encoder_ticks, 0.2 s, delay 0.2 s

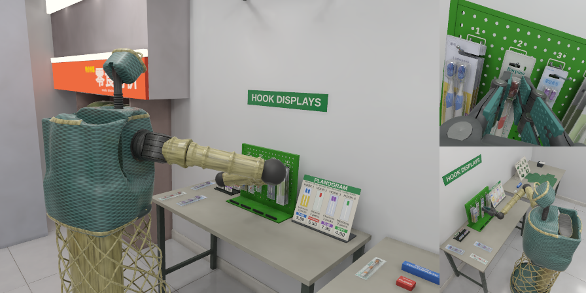R joints 69 71 80 129 -30 80 110, 716 -386 245, 96 -29 3, -29 -96 -1, 15. Torso joints 694. Base. Camera -1027 -1177 798, 85 49 -21, 50 -86 2
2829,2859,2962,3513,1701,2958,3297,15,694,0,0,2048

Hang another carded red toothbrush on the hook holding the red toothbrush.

2832,2854,2963,3505,1705,2954,3297,13,694,0,0,2048
